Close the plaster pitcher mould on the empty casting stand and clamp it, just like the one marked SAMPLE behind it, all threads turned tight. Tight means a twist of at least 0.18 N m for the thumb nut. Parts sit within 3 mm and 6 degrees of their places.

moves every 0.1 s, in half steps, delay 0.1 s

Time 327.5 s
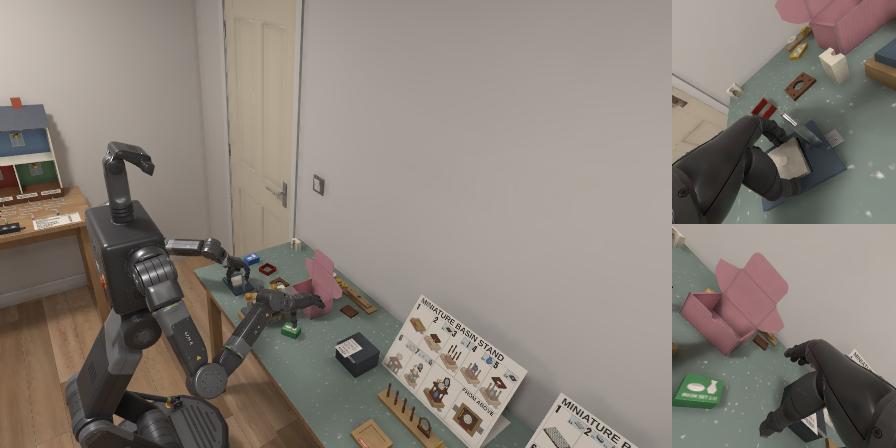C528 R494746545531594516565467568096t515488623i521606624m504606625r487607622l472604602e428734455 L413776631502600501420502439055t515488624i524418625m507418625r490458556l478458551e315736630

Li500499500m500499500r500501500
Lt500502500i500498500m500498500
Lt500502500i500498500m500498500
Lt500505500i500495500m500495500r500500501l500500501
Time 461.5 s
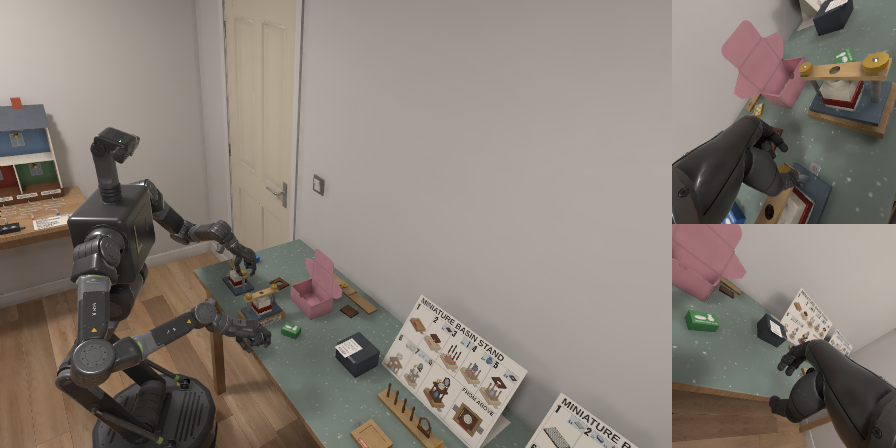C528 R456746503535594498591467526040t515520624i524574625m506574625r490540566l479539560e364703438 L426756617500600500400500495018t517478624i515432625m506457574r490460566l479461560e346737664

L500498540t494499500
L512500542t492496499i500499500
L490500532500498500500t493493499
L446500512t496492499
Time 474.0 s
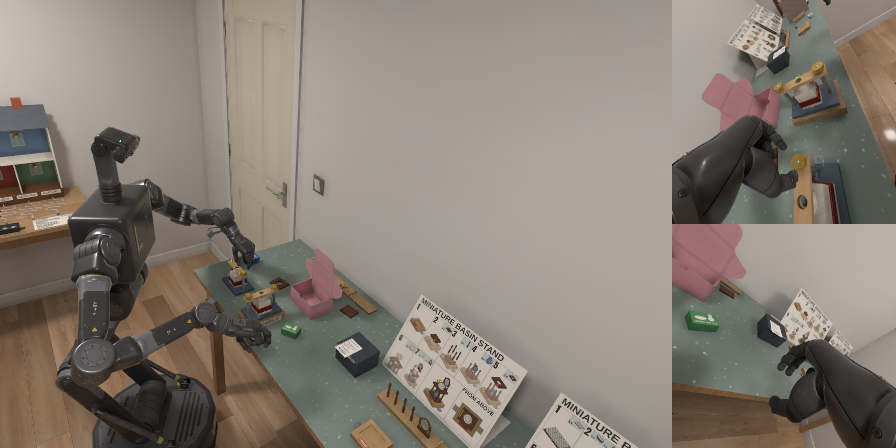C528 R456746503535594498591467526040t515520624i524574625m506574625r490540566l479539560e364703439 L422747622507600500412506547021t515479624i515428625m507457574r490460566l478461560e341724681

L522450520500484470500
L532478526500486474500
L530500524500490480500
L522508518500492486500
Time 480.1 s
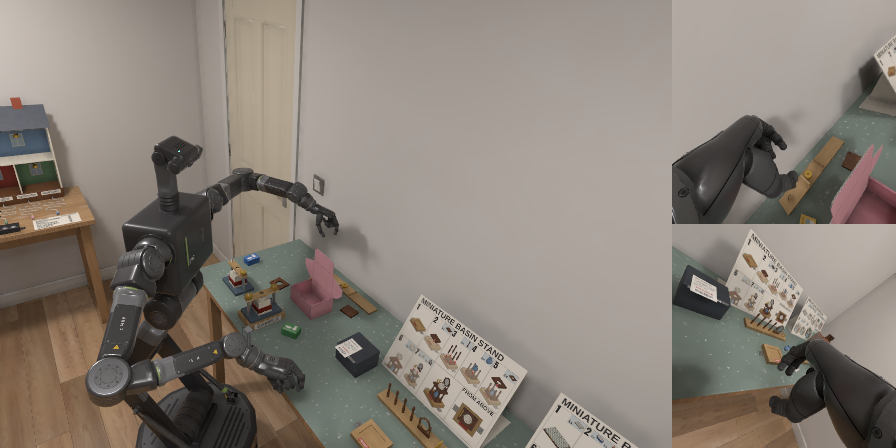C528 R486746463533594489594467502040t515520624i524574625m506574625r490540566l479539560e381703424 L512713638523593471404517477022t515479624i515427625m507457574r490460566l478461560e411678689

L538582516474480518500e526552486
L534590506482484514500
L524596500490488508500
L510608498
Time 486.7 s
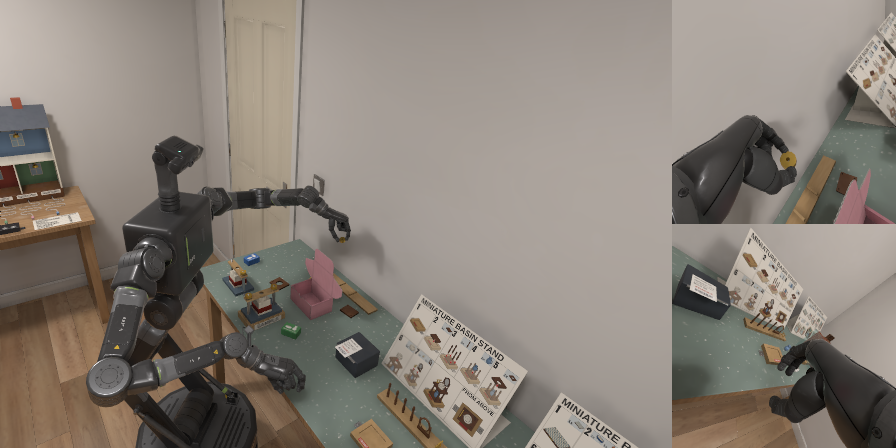C528 R487746463533594489594467502040t515520624i524574625m506574625r490540566l479539560e381703424 L526706617527594479404527498011t515472624i515437625m506455562r490458556l478458551e431694677

L477514394514528490500
L458526404512528490500
L446536412512528492500
L438548420512528492500
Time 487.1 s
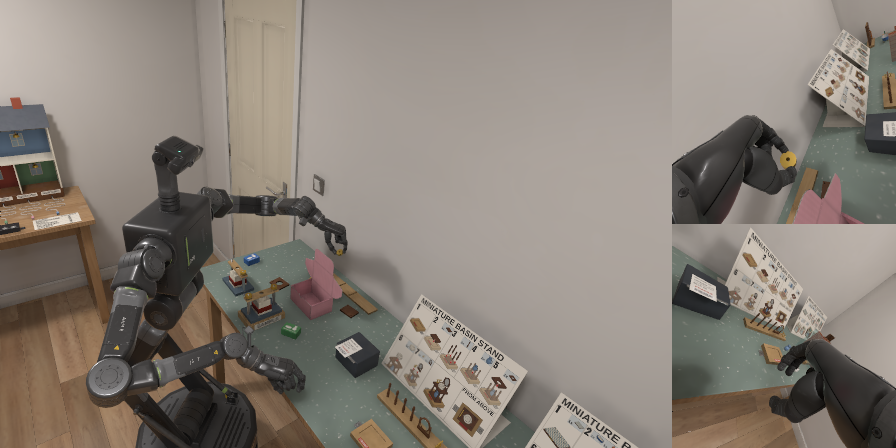C528 R487746463533594489594467502040t515520624i524574625m506574625r490540566l479539560e381703424 L521709597530594483408533520011t515472624i515437625m506455562r490458556l478458551e439699670

L436558428512528494500
L438568440514528494500
L444576448514528494500
L458580462514526494500
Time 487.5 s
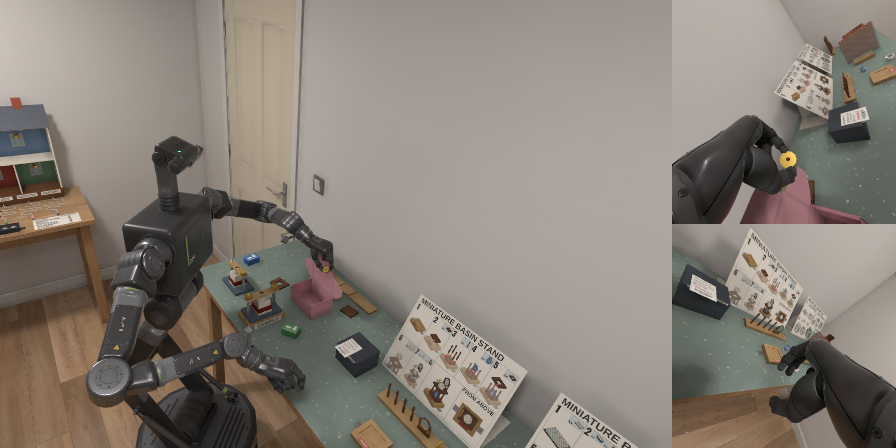C528 R486746463533594489594467502040t515520624i524574625m506574625r490540566l479539560e381703424 L508722582531594486415534541011t515472624i515437625m506455562r490458556l478458551e438706667

L472576476514522494500
L484560488512516494500
L492542496508510496500
L498520500
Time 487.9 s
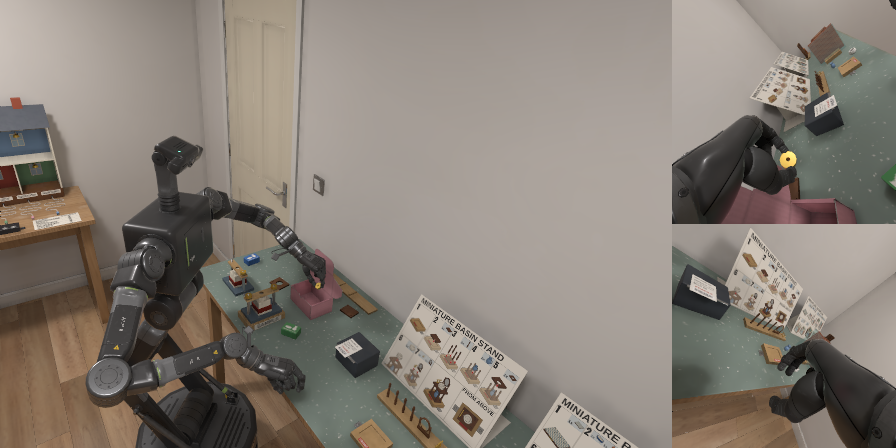C528 R486746463533594489594467502040t515520624i524574625m506574625r490540566l479539560e381703424 L503736578534594490424533555011t515472624i515437625m506455562r490458556l478458551e435711666

L500506502500502500500
hold
hold
hold
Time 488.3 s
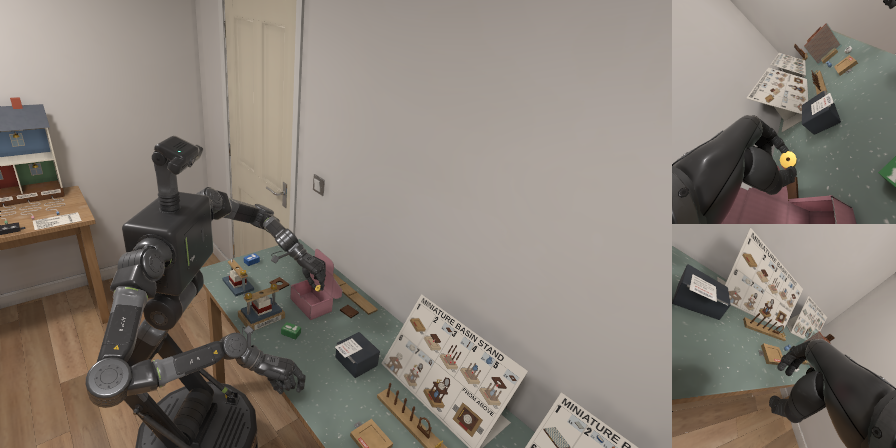C528 R486746463533594489594467502040t515520624i524574625m506574625r490540566l479539560e381703424 L503738578534594491425533557011t515472624i515437625m506455562r490458556l478458551e434712666

B494502507
B484504518
B471507533
B460509544
B450511555
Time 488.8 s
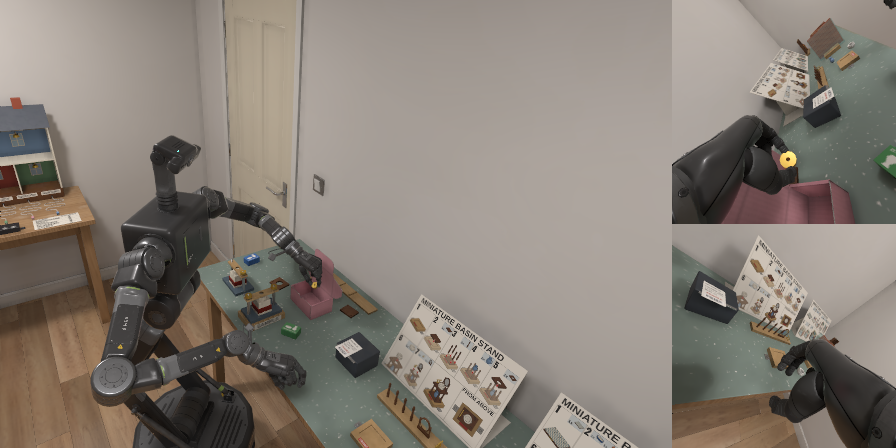C528 R486747470533594491594467507040t515520624i524574625m506574625r490540566l479539560e381703427 L498739585534594492422532553011t515472624i515437625m506455562r490458556l478458551e423712671

B443511563
L498498500 B439512569
B436512572
B436513572
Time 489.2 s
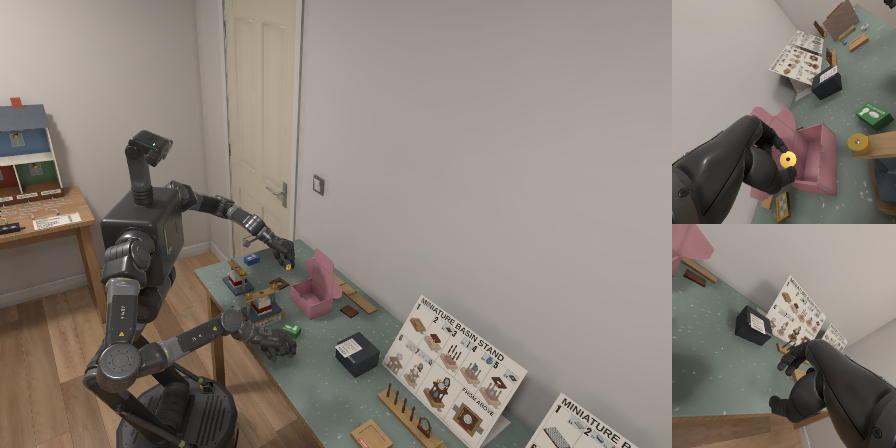C528 R476745497535594497591467523040t515520624i524574625m506574625r490540566l479539560e382703436 L467738614535594498414533538011t515472624i515437625m506455562r490458556l478458551e380712684

B439512568
B443511563
B451510555
B460509546
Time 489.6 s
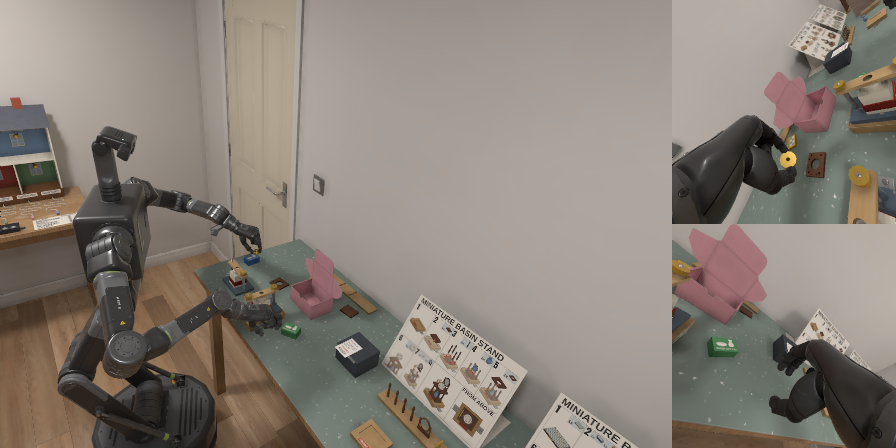C528 R460745526535594503585467541040t515520624i524574625m506574625r490540566l479539560e381703447 L429738637535594505408533521011t515472624i515437625m506455562r490458556l478458551e330712689

B471507533
B483504519
hold
hold
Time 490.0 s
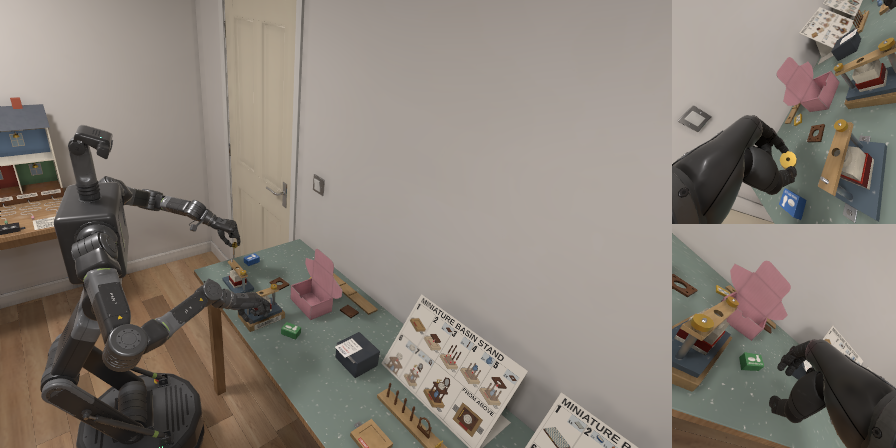C528 R450745539535594507580466549040t515520624i524574625m506574625r490540566l479539560e379704453 L407738646534593509406534511011t515472624i515437625m506455562r490458556l478458551e303712688

hold
hold
hold
hold
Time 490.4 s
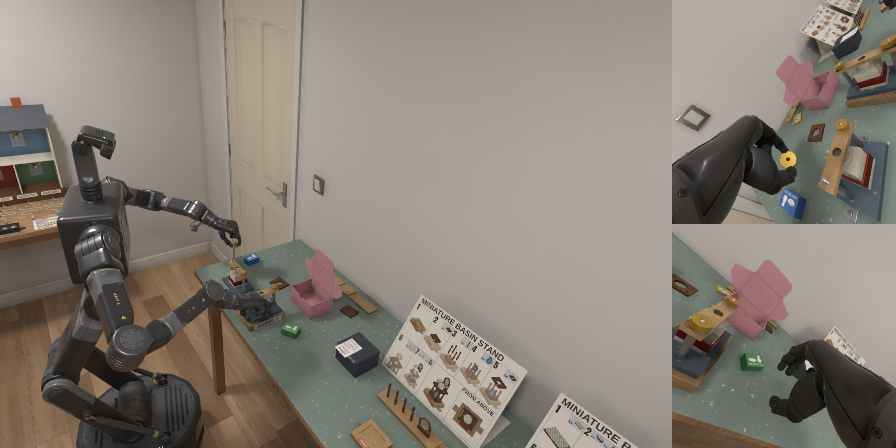C528 R452746539534594507580467549040t515520624i524574625m506574625r490540566l479539560e379703452 L408739647534594509406533511011t515472624i515437625m506455562r490458556l478458551e303712688

hold
hold
hold
L500484500496502504500
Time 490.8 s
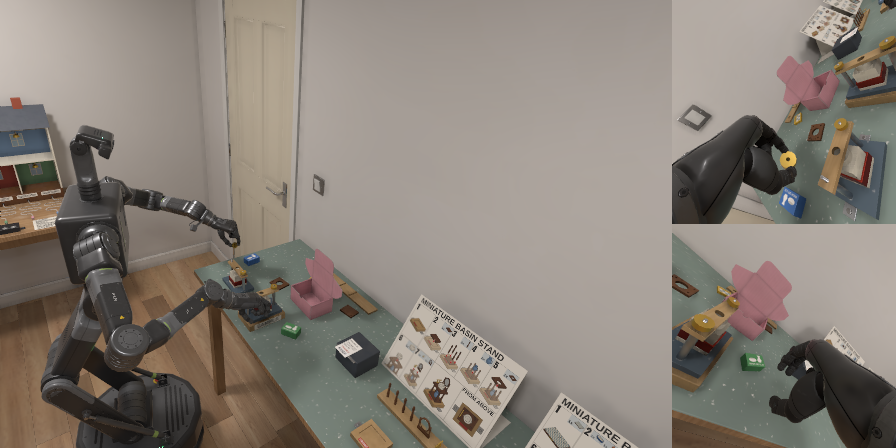C528 R451746539534594507580467549040t515520624i524574625m506574625r490540566l479539560e379703452 L408738647534594509406533511011t515472624i515437625m506455562r490458556l478458551e303712688

L500464502490502508500
L500442504482504514500
L498432502476506518500
L494440498474506520500
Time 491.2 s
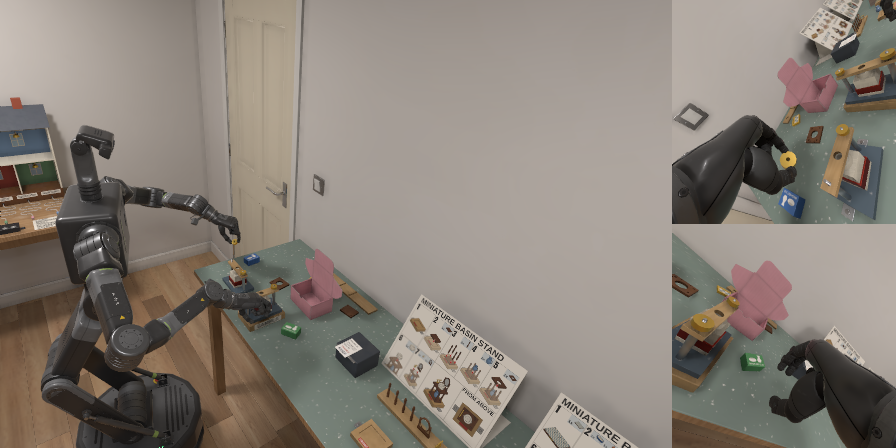C528 R451746539534594507580467549040t515520624i524574625m506574625r490540566l479539560e379703452 L408732646529596502405529510011t515472624i515437625m506455562r490458556l478458551e305708690

L490466492472506520500
L490514492472506522500
L494558496472508522500
L498584500470508522500
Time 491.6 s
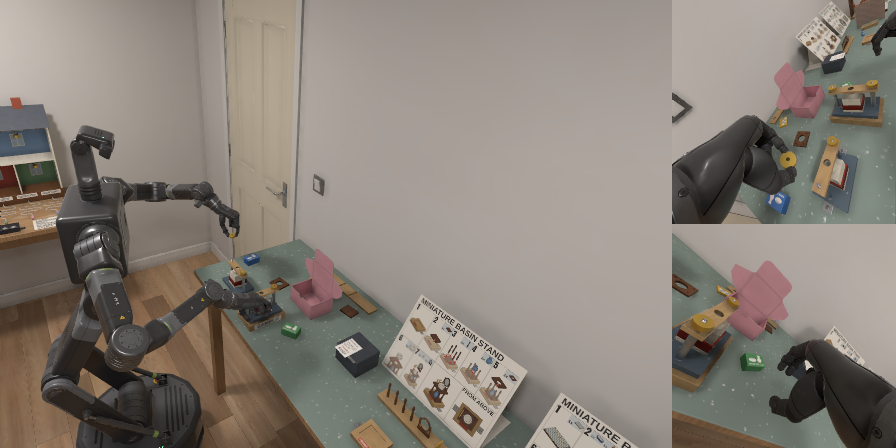C528 R451746539534594507580467549040t515520624i524574625m506574625r490540566l479539560e379703452 L406726645515597483402517510011t515472624i515437625m506455562r490458556l478458551e308703692

L500584502470506520500
L500576504474504516500
L500564502480504514500
L500548502484504510500
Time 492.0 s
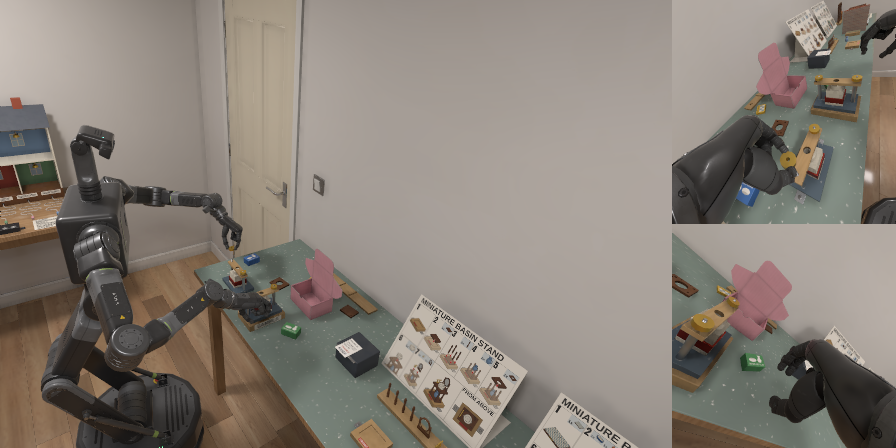C528 R451746539534594507580467549040t515520624i524574625m506574625r490540566l479539560e379703452 L405743644500593463401505513011t515472624i515437625m506455562r490458556l478458551e307708689

L500530500490502506500
L498516502496500504500
hold
L498498500500500500500
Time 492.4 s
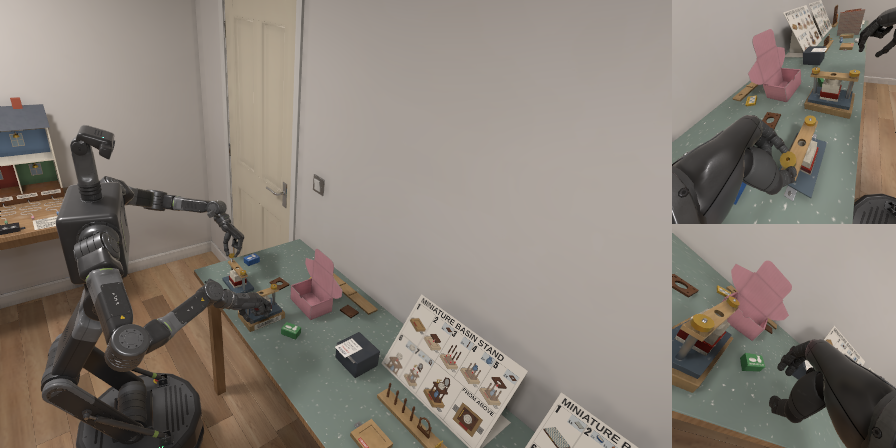C528 R451746539534594507580467549040t515520624i524574625m506574625r490540566l479539560e379703452 L405750644494589455401500514011t515472624i515437625m506455562r490458556l478458551e308712687

hold
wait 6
L498502502
L498506502
L498510500
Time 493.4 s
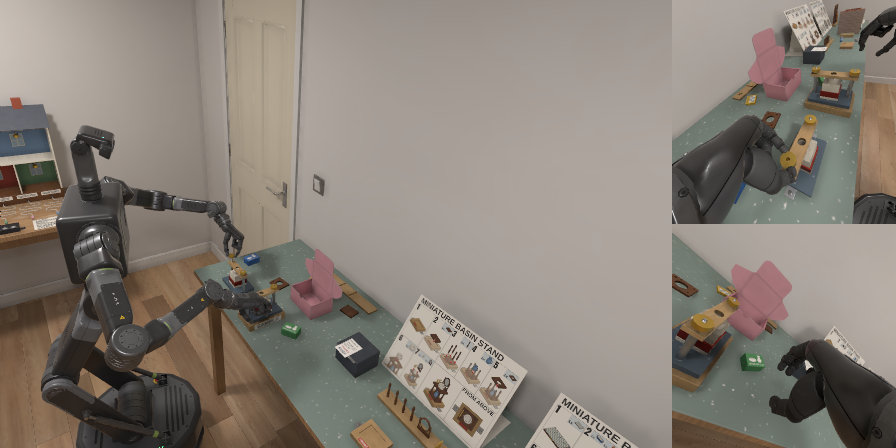C528 R451746539534594507580467549040t515520624i524574625m506574625r490540566l479539560e379703452 L405751644493589455401500514011t515472624i515437625m506455562r490458556l478458551e308712687

L500510498
L500510500
L498510500
L498510500
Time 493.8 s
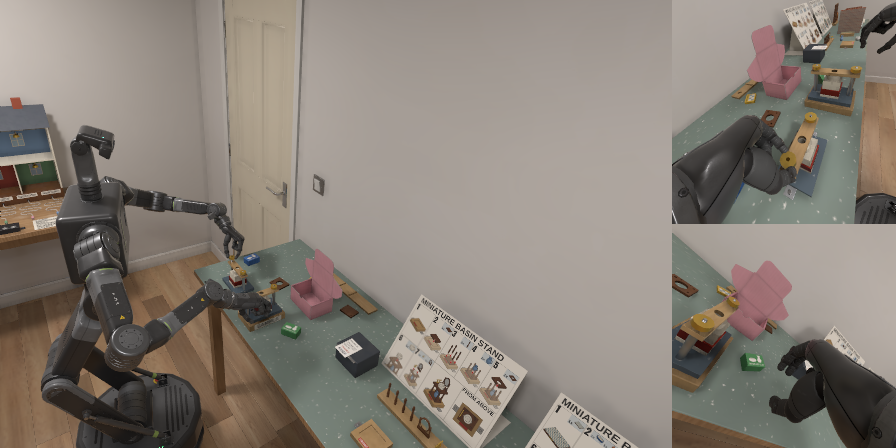C528 R451746539534594507580467549040t515520624i524574625m506574625r490540566l479539560e379703452 L405753644494589455401500514011t515472624i515437625m506455562r490458556l478458551e308713687

L498508500
L498506500
L498504500
hold
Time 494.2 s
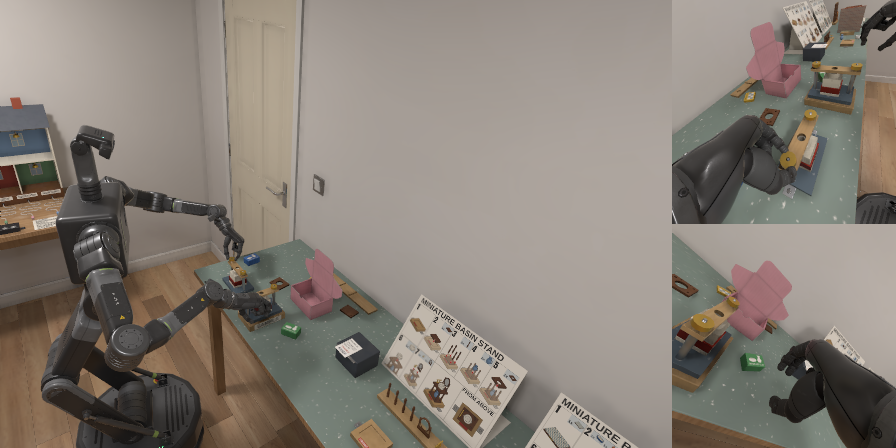C528 R451746539534594507580467549040t515520624i524574625m506574625r490540566l479539560e379703452 L405755644493589455401500514011t515472624i515436625m506455562r490458556l478458551e308713686

hold
Lt500494499i501507498r500499500
Lt500498500i500503500
Lt500501500i500499500r500501500
Lt500501500i500499500r500501500
Lt500502500i500498500
Lt500502500i500498500
Lt500503500i500497500
Lt500501500i500497500m500500502r500500501l500501501
Lt500501500i500497500m500501506r500502503
Lr500501506l500502505
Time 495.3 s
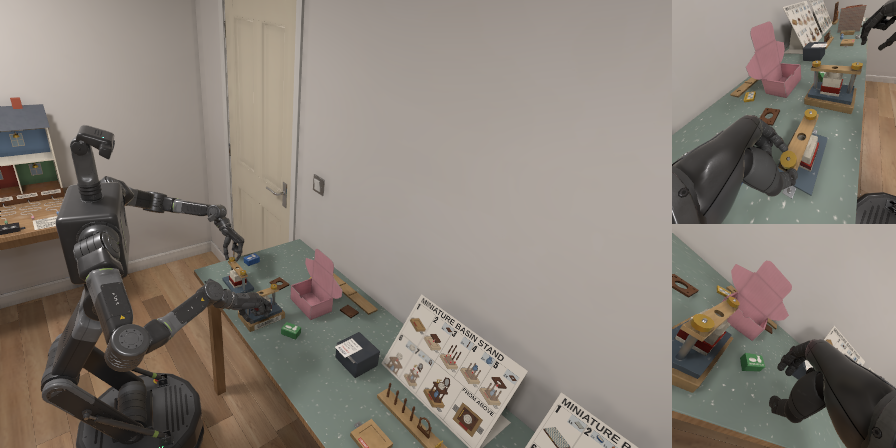C528 R451746539534594507580467549040t515520624i524574625m506574625r490540566l479539560e379703452 L405755644493589455401500514017t515476624i515432625m506455563r490458556l478458551e308713686

L496498502t500501500m500501504r500501504l500501504
L482500520506500498500m500500502r500500503l501502504
L468504536512500498500m500500502r500500502l501501504
L476502518514498498500m500500502r500500502l501500504
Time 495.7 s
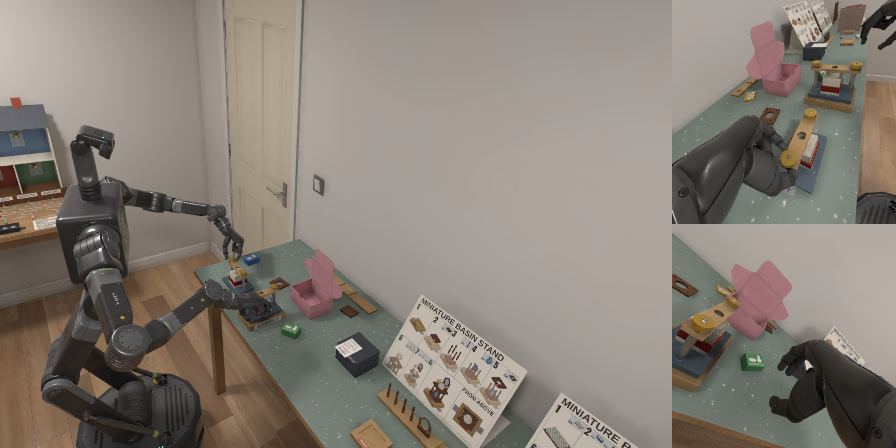C528 R451746539534594507580467549040t515520624i524574625m506574625r490540566l479539560e379703452 L404756645494590457401500514018t515476624i515429625m506456568r490460562l478461556e307713687

L494500484516498498500m500500502r500500502
L504498464516498498500m500500502r500500502
L500498458516500498500m500500502r500500502
L486498456516500500500i501504499m500500502e506500500
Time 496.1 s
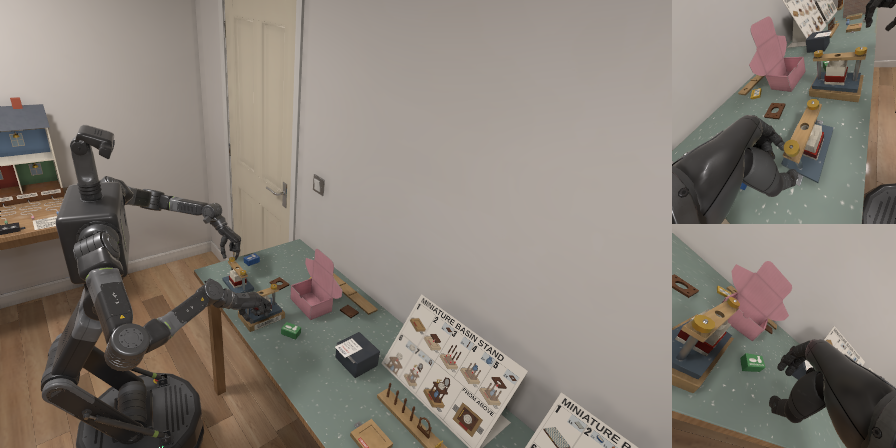C528 R451746539534594507580467549040t515520624i524574625m506574625r490540566l479539560e379703452 L402756646496594467401500512020t515477624i514426626m506456571r490460564l479461559e305712688

L480498458516498500500i501507499m500500502
L514498468516498498500i501509499m500500502
L558498482516498498500i501509499
L554496502516498498500i500502500
